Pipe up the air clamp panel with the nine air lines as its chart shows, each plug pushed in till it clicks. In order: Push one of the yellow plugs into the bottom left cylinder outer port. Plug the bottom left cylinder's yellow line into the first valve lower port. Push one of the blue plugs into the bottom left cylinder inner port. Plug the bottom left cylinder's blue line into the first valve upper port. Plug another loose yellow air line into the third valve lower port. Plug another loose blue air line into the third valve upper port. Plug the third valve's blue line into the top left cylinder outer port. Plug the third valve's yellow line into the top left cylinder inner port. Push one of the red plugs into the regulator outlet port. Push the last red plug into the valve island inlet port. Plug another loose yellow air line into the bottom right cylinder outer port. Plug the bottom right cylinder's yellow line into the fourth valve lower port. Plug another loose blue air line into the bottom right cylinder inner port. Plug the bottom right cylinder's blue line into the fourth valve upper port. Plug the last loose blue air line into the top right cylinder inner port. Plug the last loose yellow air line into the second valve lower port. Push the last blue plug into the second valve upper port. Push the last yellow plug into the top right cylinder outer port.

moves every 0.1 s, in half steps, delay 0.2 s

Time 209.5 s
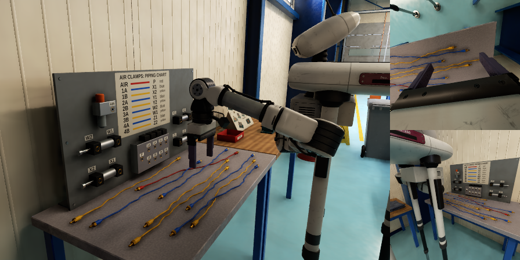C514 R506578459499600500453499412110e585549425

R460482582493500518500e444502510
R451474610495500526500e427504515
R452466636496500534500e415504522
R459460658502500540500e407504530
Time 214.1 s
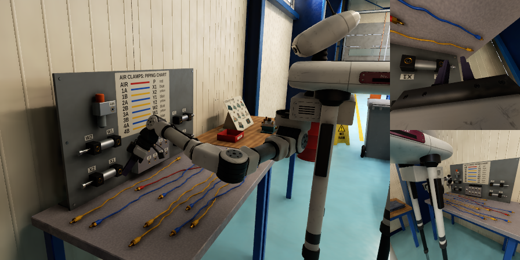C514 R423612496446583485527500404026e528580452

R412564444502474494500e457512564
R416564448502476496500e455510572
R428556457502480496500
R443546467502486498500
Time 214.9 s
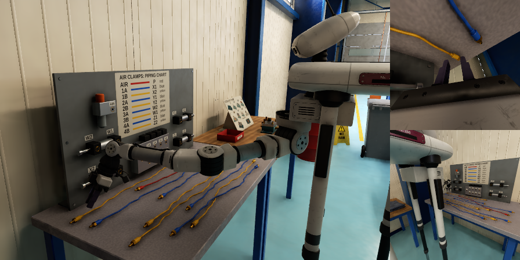C514 R399633480456586476547500412026e513584476

hold
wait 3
R500500502
R498500502
hold
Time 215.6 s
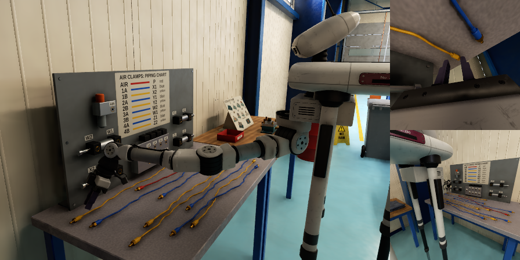C514 R399633481455586476547500412026e513584477

hold
hold
B500501500
B502506500
R500500500 B507514500
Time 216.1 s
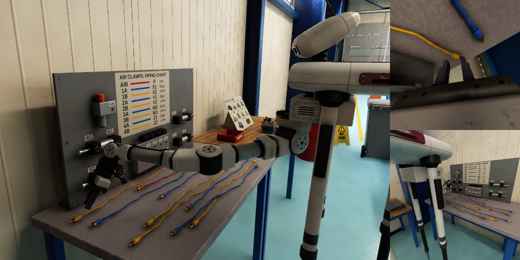C514 R398633481455586476547500412026e513584477

B510520500
B510520500
B506512500
hold
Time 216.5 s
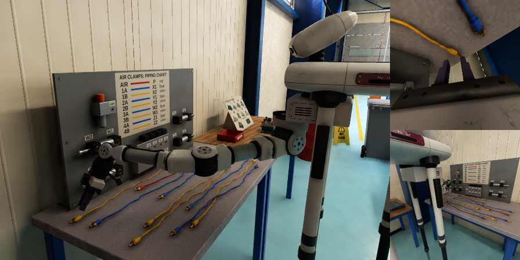C514 R391633475456586476547500412026e507584473

hold
hold
hold
hold
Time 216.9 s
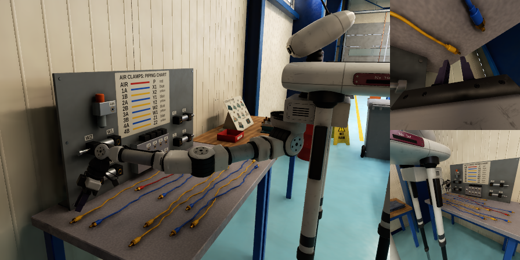C514 R392632476455586476547500412026e506584472

hold
R500506500500498500513
R498516500
R496528502500496500500
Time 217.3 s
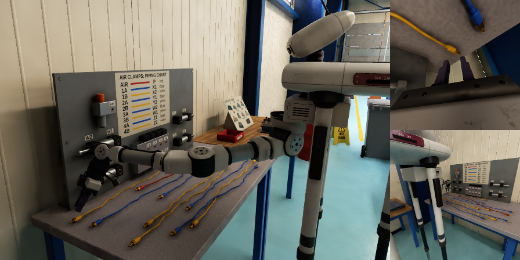C514 R392633476456586476548500412026e506584472

R496536502500494500500
R496538500
R498534500500496500500
R500526500
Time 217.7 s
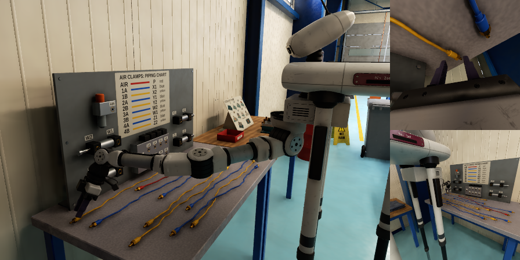C514 R391640476457586475550500414039e505587476

R500516500
hold
R500502500
hold
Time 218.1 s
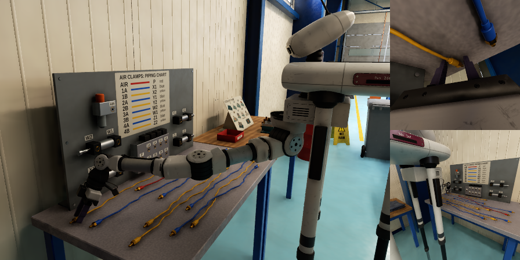C514 R391644476457586474552500414039e505589477

hold
hold
R500500500500500500461
hold
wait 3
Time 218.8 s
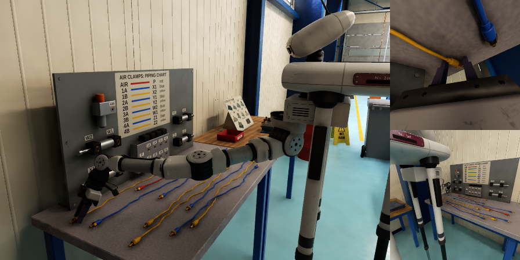C514 R391644476457586474552500414015e505589477

hold
hold
hold
R504492498
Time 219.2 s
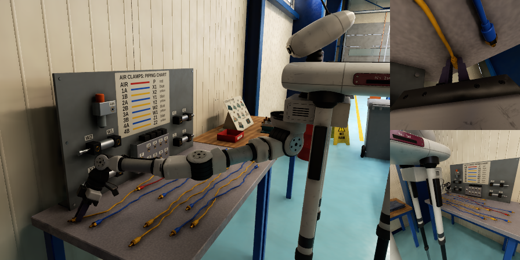C514 R391644476457586474552500414013e505589477

R508482494
R517464489500504500500
R529446483500510498500
R541426478502514498500e534476421
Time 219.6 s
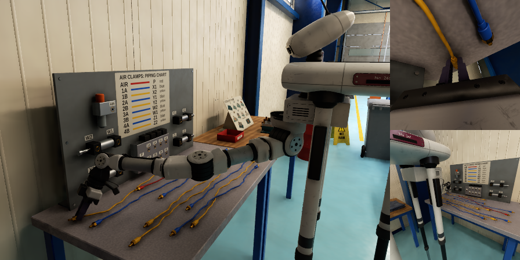C514 R392640475457586474551500414013e506588472

R551412472502516498500e546468412
R562402467502518498500e552464410
R570396465500520498500e556462414
R574396463500522498500e560462421
